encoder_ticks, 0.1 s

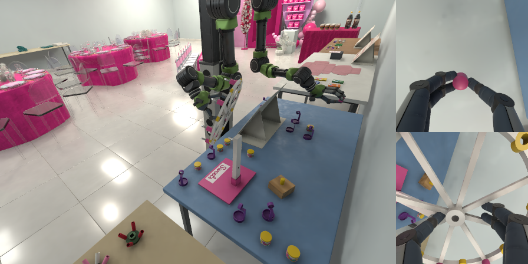R joints 95 -15 130 39 -107 -106, 252 -466 353, 93 22 -29, 18 42 89, 66, tips 0 -40 144, 12 44 146, -12 43 147. L joints -24 -5 101 -32 -66 12, 610 99 262, 98 -4 -20, -16 44 -88, 17, tips 0 17 145, 12 -18 145, -12 -17 145. Torso joints 721. Base. Camera 661 -1090 740, -57 61 -55, 76 64 -9
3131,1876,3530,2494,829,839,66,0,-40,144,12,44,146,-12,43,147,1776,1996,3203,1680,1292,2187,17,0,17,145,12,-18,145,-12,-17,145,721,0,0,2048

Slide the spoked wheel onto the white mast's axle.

3151,1880,3420,2499,896,910,52,0,-16,139,12,22,144,-12,21,144,1776,1996,3202,1680,1292,2187,2,0,-4,136,12,-2,140,-12,-2,140,721,0,0,2048
